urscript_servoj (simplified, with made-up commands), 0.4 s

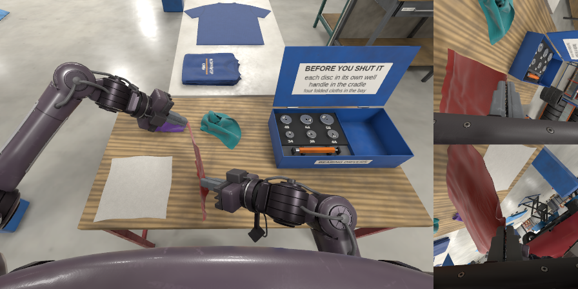R joints -26 7 -8 141 -65 -41 61, 327 26 276, 42 75 -50, -58 65 49, 2. L joints 40 45 -33 99 -74 -3 -33, 528 108 277, 22 -67 -71, 34 -63 70, 1. Torso joints 911. Base. Head 0 56. Camera 125 2 750, 56 0 -83, 0 -100 0
right: servoj([-0.4518, 0.1245, -0.1479, 2.4533, -1.1376, -0.7142, 1.0654])
right: rq_move(251)
left: servoj([0.6965, 0.7769, -0.5724, 1.7318, -1.2951, -0.0598, -0.5781])
left: rq_move(252)
set_torso([0.911])
set_base([0.000, 0.000, 0.0000])
set_head([-0.0010, 0.9788])

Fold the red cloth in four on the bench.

right: servoj([-0.4238, 0.0738, -0.2277, 2.4343, -1.1733, -0.8117, 1.3492])
right: rq_move(246)
left: servoj([0.8265, 0.7562, -0.6970, 1.6185, -1.3353, 0.0587, -0.6795])
left: rq_move(254)
set_base([0.000, 0.000, 0.0002])
